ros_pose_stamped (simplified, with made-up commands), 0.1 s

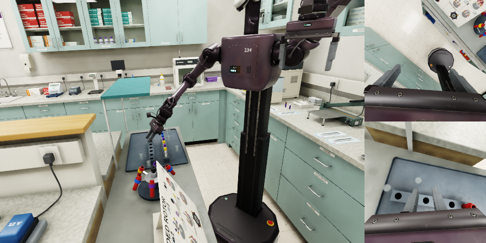R 452 -446 136, 48 -37 -80, -38 -90 19, 30. L 421 352 608, 0 0 -100, 0 -100 0, 110. Base. Camera 1098 518 684, -66 -66 -36, -70 72 -5
right_pose: {position: {x: 0.4523, y: -0.4463, z: 0.1364}, orientation: {x: 0.935, y: -0.159, z: 0.280, w: 0.152}}
right_gripper: {position: 0.0297}
left_pose: {position: {x: 0.4209, y: 0.3524, z: 0.6084}, orientation: {x: 1.000, y: 0.000, z: -0.001, w: 0.001}}
left_gripper: {position: 0.1100}
base: {forward: 0.0000, left: 0.0000, turn_left: 0.000}

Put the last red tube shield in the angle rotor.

right_pose: {position: {x: 0.4194, y: -0.4861, z: 0.1345}, orientation: {x: 0.925, y: -0.217, z: 0.281, w: 0.138}}
left_pose: {position: {x: 0.4210, y: 0.3526, z: 0.6084}, orientation: {x: 1.000, y: 0.000, z: 0.000, w: 0.000}}
